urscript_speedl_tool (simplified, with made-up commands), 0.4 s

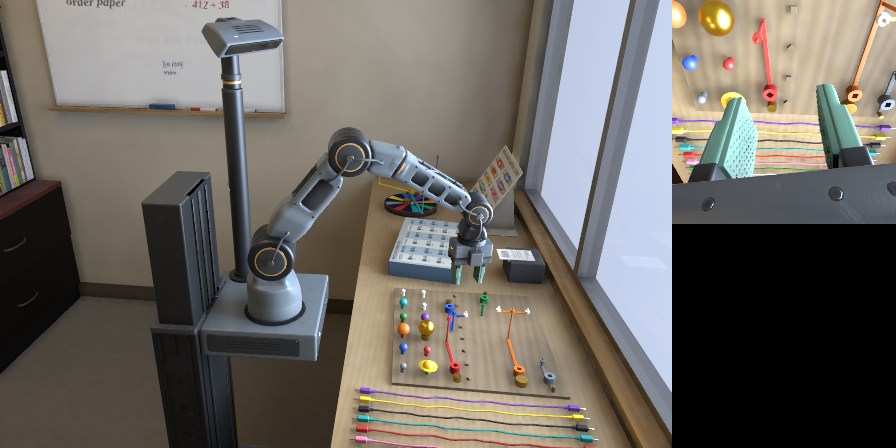R 340 675 1207, 0 100 3, 99 -1 12, 47. Base. Camera 896, 0 40 92, 100 -1 0

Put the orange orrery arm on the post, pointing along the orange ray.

speedl(in_tool([-0.215, 0.112, 0.145, -0.03, 0.20, 0.29]), a=5)
rq_move(128)
set_base([0.000, 0.000, 0.000])
